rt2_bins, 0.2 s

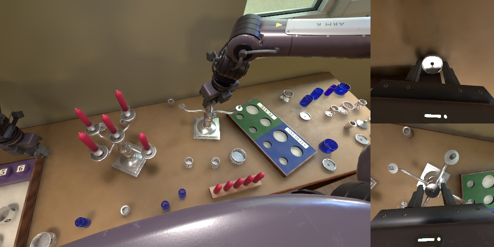R 505 -205 958, 25 7 -97, 26 -97 0, 39. L 541 485 795, 0 0 -100, -15 -99 0, 46. Base. Camera 125 -16 1440, 54 -13 -83, -23 -97 0

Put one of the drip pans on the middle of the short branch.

0 128 128 128 128 128 128 150 128 128 128 128 128 128 168 128 128 128
